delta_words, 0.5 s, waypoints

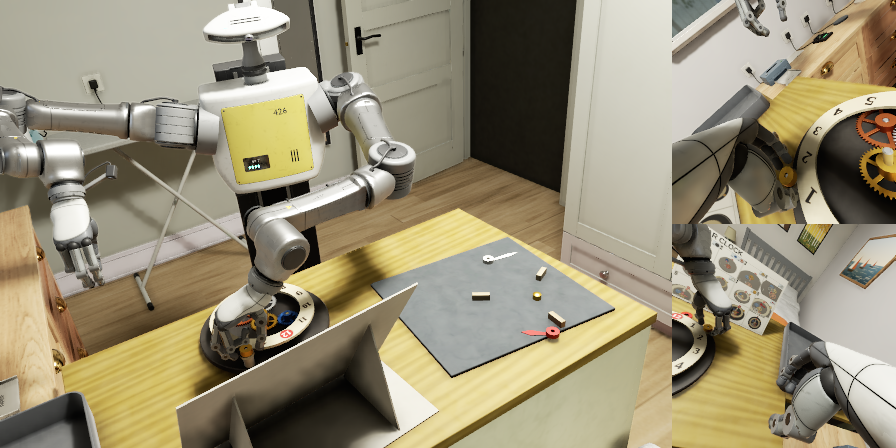R -537 553 917, 1 100 0, 25 0 -97, 38, tips 14 23 134, 26 78 135, 7 78 136, -11 43 71. L -256 703 835, 2 100 -1, 96 -1 28, 34, tips 14 -26 134, 26 -75 135, 7 -76 136, -11 -43 72. Base. Camera 762, -5 48 88, 99 11 0

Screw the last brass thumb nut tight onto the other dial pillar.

R left 1 tipaway 0 open 1t500500500i500500500m500501500r500500499 L right 1 down 3 near 3 ccw 16 tipleft 1 open 1t500500500i500500500m500500500r500499500 B500500500
